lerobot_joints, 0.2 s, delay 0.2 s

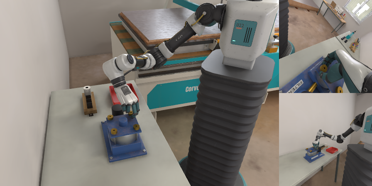R joints 18 40 95 75 -94 -59, 446 -352 141, 0 0 -100, 34 94 0, 23, tips 19 26 124, 24 64 124, 5 64 125, -10 42 56, -22 41 51. Torso joints 457. Base. Camera 1114 103 754, -72 -44 -53, -52 86 -1
{"j1.pos": 18.2, "j2.pos": 40.5, "j3.pos": 94.5, "j4.pos": 74.8, "j5.pos": -94.3, "j6.pos": -59.1, "grip.pos": 24, "thumb_x.pos": 18.6, "thumb_y.pos": 26.3, "thumb_z.pos": 124.2, "index_x.pos": 23.6, "index_y.pos": 64.1, "index_z.pos": 124.5, "middle_x.pos": 5.2, "middle_y.pos": 64.3, "middle_z.pos": 125.0, "ring_x.pos": -9.7, "ring_y.pos": 41.5, "ring_z.pos": 56.5, "little_x.pos": -22.3, "little_y.pos": 40.8, "little_z.pos": 51.1, "t1.pos": 457.0, "forward.pos": 0.0, "left.pos": 0.0, "turn_left.pos": 0.0}

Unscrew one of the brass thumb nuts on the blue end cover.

{"j1.pos": 2.1, "j2.pos": 42.6, "j3.pos": 112.5, "j4.pos": 50.8, "j5.pos": -71.8, "j6.pos": -8.4, "grip.pos": 29, "thumb_x.pos": 17.1, "thumb_y.pos": 24.2, "thumb_z.pos": 124.0, "index_x.pos": 23.6, "index_y.pos": 66.1, "index_z.pos": 124.5, "middle_x.pos": 5.6, "middle_y.pos": 68.3, "middle_z.pos": 125.1, "ring_x.pos": -9.7, "ring_y.pos": 40.6, "ring_z.pos": 58.6, "little_x.pos": -21.3, "little_y.pos": 40.8, "little_z.pos": 52.1, "t1.pos": 457.0, "forward.pos": 0.1, "left.pos": 0.0, "turn_left.pos": 0.0}
